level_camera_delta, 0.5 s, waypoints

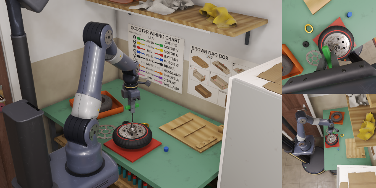R -55 873 1545, 0 100 1, 43 0 -90, 15. Base. Camera 1060, 0 45 89, 100 1 0

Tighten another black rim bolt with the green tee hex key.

R502500498499365500485 B500500500
